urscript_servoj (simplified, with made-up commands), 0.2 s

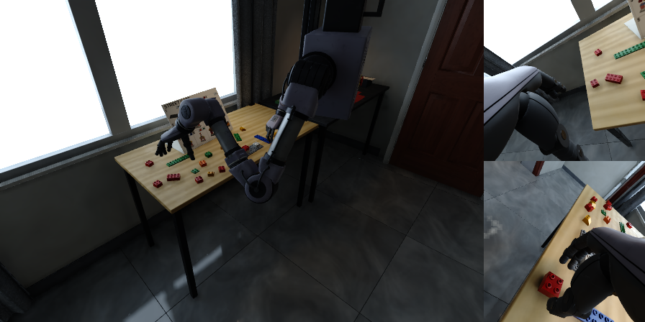R joints -20 41 111 72 -67 -65, 313 -345 48, 0 0 -100, 34 94 0, 55, tips 15 12 124, 24 82 125, 5 82 125, -11 40 66, -27 38 59. L joints 8 26 131 23 -99 17, 460 340 288, 0 0 -100, -100 0 0, 96, tips 15 12 123, 26 -105 124, 5 -106 125, -16 -106 122, -40 -102 103. Torso joints 534. Base. Camera -110 968 789, 37 -75 -55, -90 -43 -1
right: servoj([-0.3527, 0.7213, 1.9331, 1.2501, -1.1696, -1.1340])
right: rq_move(108)
right: set_thumb([0.015, 0.012, 0.124])
right: set_index([0.024, 0.082, 0.125])
right: set_middle([0.005, 0.082, 0.125])
right: set_ring([-0.011, 0.040, 0.066])
right: set_little([-0.027, 0.038, 0.059])
left: servoj([0.1445, 0.4590, 2.2904, 0.4046, -1.7274, 0.3003])
left: rq_move(0)
left: set_thumb([0.015, 0.012, 0.123])
left: set_index([0.026, -0.105, 0.124])
left: set_middle([0.005, -0.106, 0.125])
left: set_ring([-0.016, -0.106, 0.122])
left: set_little([-0.040, -0.102, 0.103])
set_torso([0.534])
set_base([0.000, 0.000, 0.0000])

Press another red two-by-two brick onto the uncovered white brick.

right: servoj([-0.3210, 0.6620, 1.8682, 1.2218, -1.2048, -1.1905])
right: rq_move(123)
right: set_thumb([0.015, 0.019, 0.124])
right: set_index([0.024, 0.079, 0.125])
right: set_middle([0.005, 0.078, 0.125])
left: servoj([0.1449, 0.4578, 2.2902, 0.4038, -1.7278, 0.2997])
